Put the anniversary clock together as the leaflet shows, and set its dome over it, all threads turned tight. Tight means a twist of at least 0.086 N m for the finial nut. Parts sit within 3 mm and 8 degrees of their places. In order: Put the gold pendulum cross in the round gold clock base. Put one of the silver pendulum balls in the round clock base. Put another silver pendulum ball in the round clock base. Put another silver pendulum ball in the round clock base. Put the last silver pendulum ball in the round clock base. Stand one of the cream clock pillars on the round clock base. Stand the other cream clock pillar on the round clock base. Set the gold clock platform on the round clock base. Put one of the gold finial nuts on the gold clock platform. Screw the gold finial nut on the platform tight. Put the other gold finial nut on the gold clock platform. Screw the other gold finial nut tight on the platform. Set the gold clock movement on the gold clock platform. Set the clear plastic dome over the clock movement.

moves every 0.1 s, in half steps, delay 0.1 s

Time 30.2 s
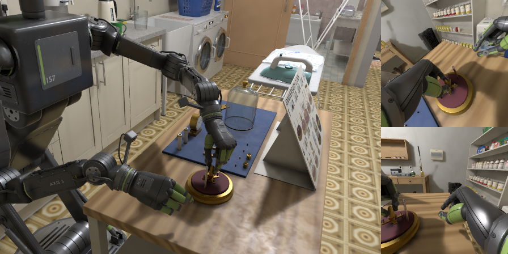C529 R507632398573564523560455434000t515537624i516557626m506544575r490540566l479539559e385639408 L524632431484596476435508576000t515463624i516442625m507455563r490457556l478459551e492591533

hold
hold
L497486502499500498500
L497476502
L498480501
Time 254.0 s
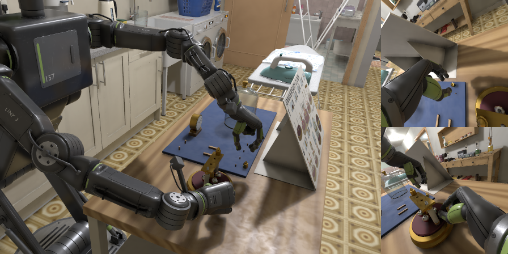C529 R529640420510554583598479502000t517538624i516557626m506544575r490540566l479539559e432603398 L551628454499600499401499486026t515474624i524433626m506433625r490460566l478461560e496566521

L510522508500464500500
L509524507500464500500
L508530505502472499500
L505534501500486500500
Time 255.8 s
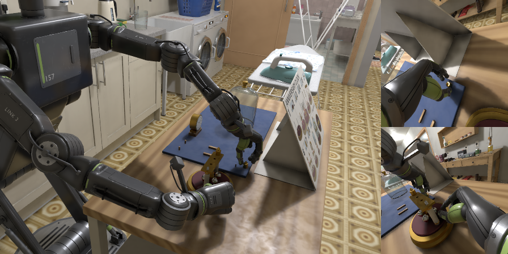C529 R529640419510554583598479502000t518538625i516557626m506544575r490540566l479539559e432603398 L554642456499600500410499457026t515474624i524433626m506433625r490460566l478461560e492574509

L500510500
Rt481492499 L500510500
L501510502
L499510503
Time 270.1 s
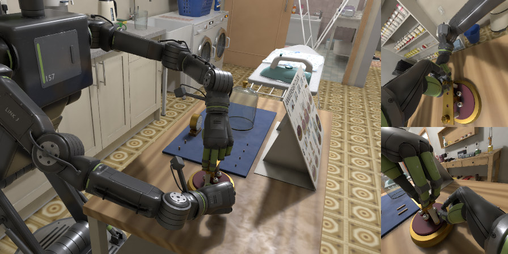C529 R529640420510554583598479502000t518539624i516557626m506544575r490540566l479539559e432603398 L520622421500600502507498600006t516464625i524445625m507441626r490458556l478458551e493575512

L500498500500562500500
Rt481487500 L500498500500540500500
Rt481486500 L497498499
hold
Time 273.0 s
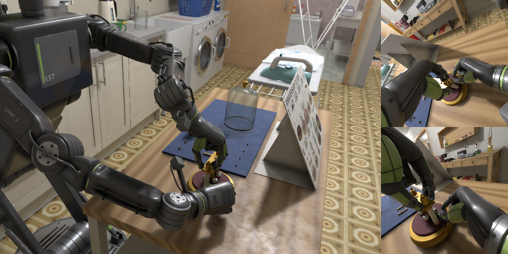C529 R529640419510554583598479502000t518538625i516557626m506544575r490540566l479539559e432603398 L520622421499600500401499486020t515471624i524436625m507436625r490460566l479461559e486573494

Lt500496500i500504500m500505500
L501498502498500501500t500497500i499504500m500505500
L500500500498502501500t499497500i499504500m500505500
L498500501500502500500t500501500i500505500m500500499
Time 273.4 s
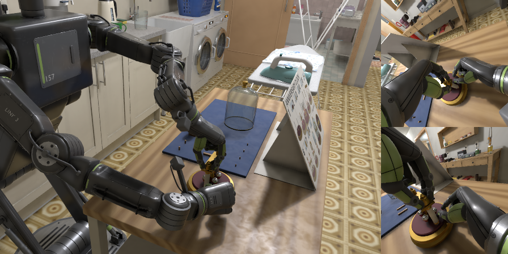C529 R529640419510554583598479502000t518538625i516557626m506544575r490540566l479539559e432603398 L520622421499600500401499485011t515467624i524440625m507442626r490460566l479461559e486573494

Rt483486500 Lt500498500i500501500m500502499
Lt501493498i499502499m499504498r500499498l500500499
Lt501491497i499503498m499506498r500500497l501500497
Rt482487500 Lm500505498
Lt501492498i499504499m500505498r500500497
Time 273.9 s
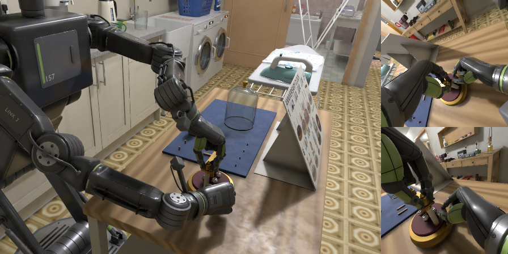C529 R529640419510554583598479502000t519537624i516557626m506544575r490540566l479539559e432603398 L520622421499600500401499486008t515466624i524442625m506443625r490460565l479461558e486573494

Rt482488500 Lr500500497l501500497
hold
Lr500500497
Lr500500497l500499498
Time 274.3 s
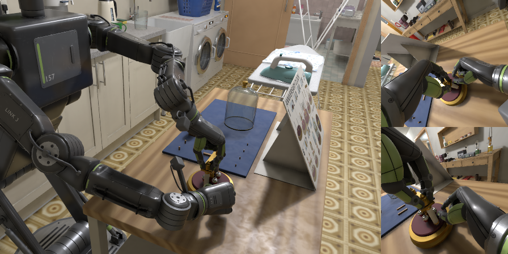C529 R529640420510554583598479502000t519537624i516557626m506544575r490540566l479539559e432603398 L520622421499600500401499486008t515466624i523442626m506443625r490460561l479461554e486573494

Rt482489500
L500500500500510500500
L500500500500538500500r500499498l500499499
Rt482490501 L501500502500568500500
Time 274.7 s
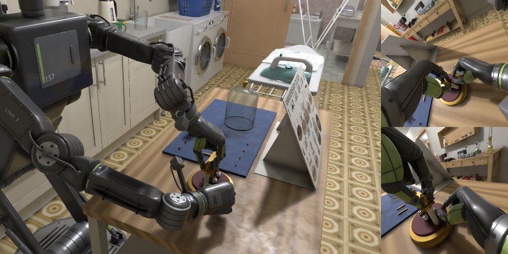C529 R529640420510554583598479502000t518537624i516557626m506544575r490540566l479539559e432603398 L520622421499600500400499492008t515465624i523442625m506443625r490460559l479460553e486573495

L501500502501590502500e530502575
L501500502501602502500t499493498m500504499r500499499l500499499
L500500500500606500500t499492497i500505498
L500500500500602500500t499490497m500505498r499499499e513494550
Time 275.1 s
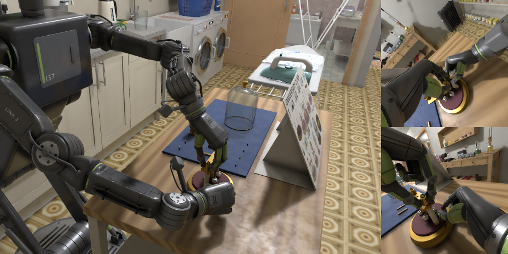C529 R529640419510554583598479502000t518538625i516557626m506544575r490540566l479539559e432603398 L520623421499600501418498558007t516465624i523442625m506444625r490459557l479459552e492574510

L500500500500594500500t499489497i499505498r499499499
L500498500500584500500
L500498500500580500500r500498499
Rt481490500 L500500500500580500500
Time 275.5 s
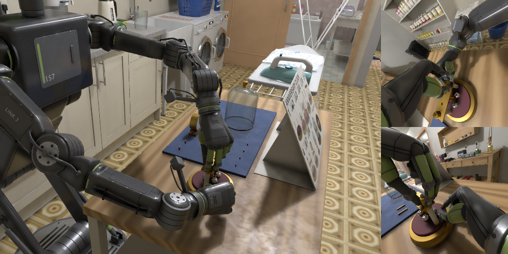C529 R529640419510554583598479502000t518537625i516557626m506544575r490540566l479539559e432603398 L520622421499600501473498596007t516465624i524443625m506444625r490458556l478458551e494574517

L501498502500580500500
L500498500500576500500
L498500501502568499500
Rt481489499 L498498501502558499500
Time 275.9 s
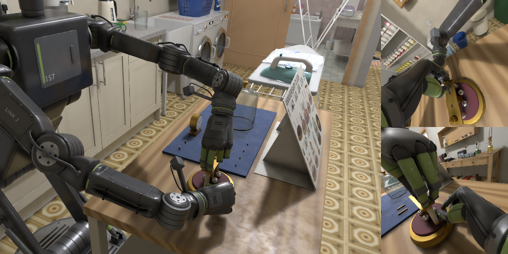C529 R529640419510554583598479502000t518538625i516557626m506544575r490540566l479539559e432603398 L520623421500600501529499596007t516465624i524442625m506444625r490457556l478458551e491576507

L498498501500536500500t497491497i499504499m500504498
Lt497493498i500503499m500503499
Lt497492497i500503499m500504499
Lt498491497i499504499m500504498
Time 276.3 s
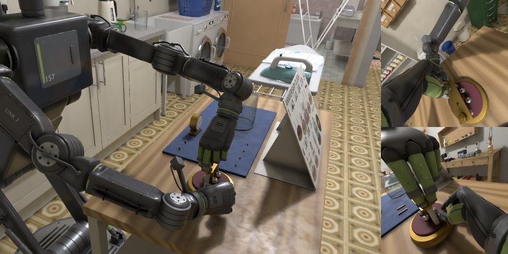C529 R529640420510554584598479502000t518537624i516557626m506544575r490540566l479539559e432603398 L520622421500600501549499587007t515465624i524443625m506444626r490457556l478458551e487573496

Lt499493497i499503499m500504498
Lt500498500i500501500m500501500
L499498503500494500500t500501500i500499500m500499500
Rt481490501 L499498503500472500500t500503500i500496500m500497500
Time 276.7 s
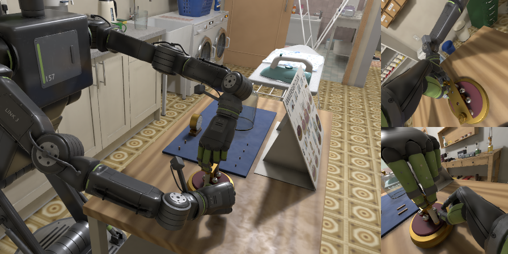C529 R529640420510554583598479502000t518537624i516557626m506544575r490540566l479539559e432603398 L520622421500600501548499588008t515466624i524443625m506443626r490457556l478458551e487573496

L499500503500448500500t500505500i500494500m500495500e528514574
L499500503499434498500t500505500i500493500m500492499r500502504l500500503
L499498503497426499500t500503500i500496500m500494499r500501503l500501503
L498498501498422501500t500501500i500499500r500502507l501502506
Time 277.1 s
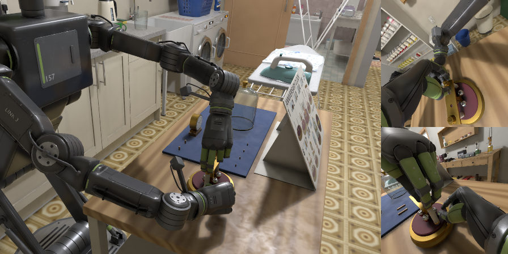C529 R529640419510554583598479502000t518538624i516557626m506544575r490540566l479539559e431603398 L520622421501600502510498599020t515471625i524436625m506437625r490458558l478459552e492575509

L497498499498422501500t500499500m500500501r500501504
L497498499498422501500m500501500r500500504l500500503
L498500501498420501500m500501500r500500502l500500502
L499498498498414501500r500500502l500500502
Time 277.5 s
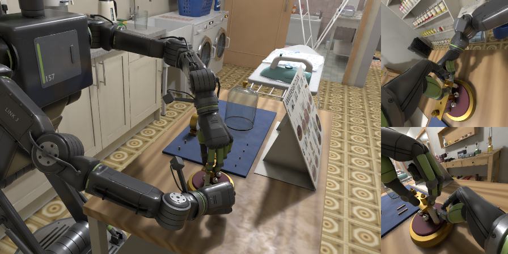C529 R529640420510554583598479502000t518539624i516557626m506544575r490540566l479539559e432603398 L520623421499600501454499589020t515471625i524436625m506435625r490459563l478460557e494573517

L499498498498408501500l501501502
Rt481488499 L499498498500400500500r500500502
L500498500500396500500r500501501
L498498501499400498500r500501501
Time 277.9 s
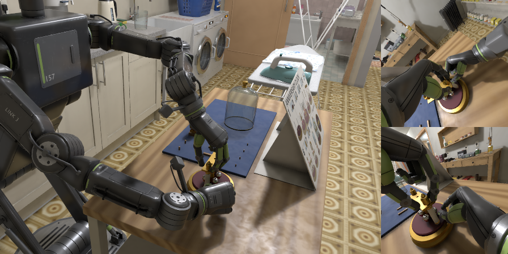C529 R529640420510554583598479502000t518538624i516557626m506544575r490540566l479539559e432603398 L520623421499600500407499538020t515471625i524436625m506436625r490459565l479461559e493571510

L498498501500414500500
L497500502500444500500
Rt481488501 L497500502501478502500
L499500503
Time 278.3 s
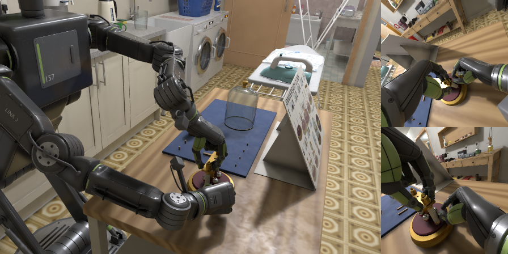C529 R529640420510554584598479502000t518538623i516557626m506544575r490540566l479539559e432603398 L519623421499600499401499487020t515471625i524436625m506436625r490460566l479461560e487572495

hold
L499500503500500500500t500496500i500503500m500503500
L498500501500498500500t500494500i500505500m500505500
hold
R491524501 Lt500495500i500499500m500505500
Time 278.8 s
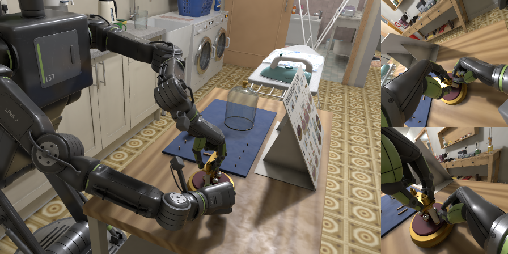C529 R529640420510554583598479502000t518539624i516557626m506544575r490540566l479539559e432603398 L519623421499600500401499485015t515468625i524438626m506438625r490460566l479461560e486572494

Rt480487500 Lt500495500m500505500
L501498502500502500500t500495500m500499500
L501498502t500498499i499503499m500501499
Lt500495498i499505499m500503498r500500499l500500499
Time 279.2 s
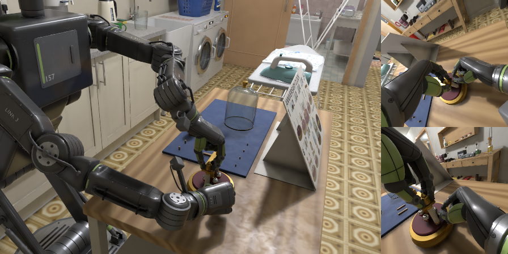C529 R529640420510554584598479502000t518539624i516557626m506544575r490540566l479539559e432603398 L519623421499600500401499486010t515464625i524437626m506441626r490460566l479461560e486572494

Rt480486500 Lt501491496i499507498m499506497r500500497l500500497
Lt500492497i499505499m500505498
Lr500500497
Lm500502499r500500497l501499497
Lt501492498
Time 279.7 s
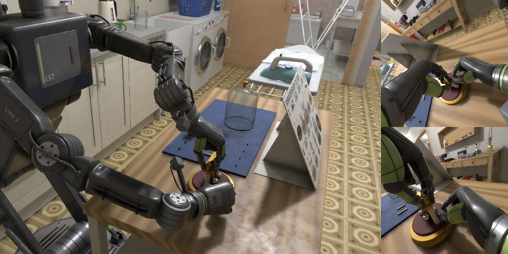C529 R529640419510554584598479502000t518538624i516557626m506544575r490540566l479539559e432603398 L519623421499600500401499486007t515463624i524439625m507443625r490460562l479461557e486572494

Lr500500497
Lm500502500r500500497l500500498
Rt480486501
hold
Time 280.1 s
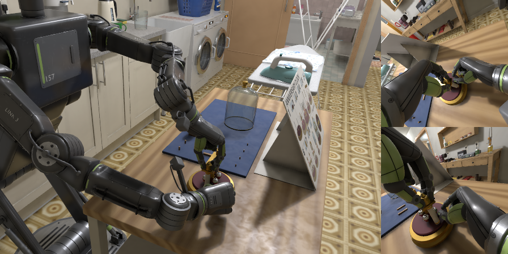C529 R529640419510554584598479502000t518539624i516557626m506544575r490540566l479539559e432603398 L519623421499600500401499486007t515463624i524439625m506442625r490460559l479460554e486572494

Rt480485501 L501498502500512500500m500503499r500499499l500499499
Rt480485500 L503498501500540500500e519492540
L503498501500570500500
Rt480484500 L503498501500592500500t500491497r499499499l500499499
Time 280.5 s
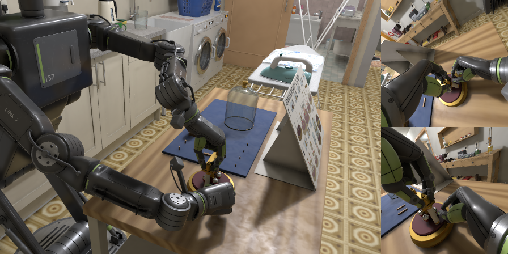C529 R529640419510554584598479502000t518539624i516557626m506544575r490540566l479539559e432603398 L520623421499600500400499506007t515463624i523439625m506443625r490459558l479459552e488572498

L503498501501602502500t500489496i500505498
L501498502500602500500t500488496m500503499l500499499e520498565
Rt480484500 L500498500500596500500m500503498r500499499
Rt480484500 L500498500500588500500i499505499e506498526
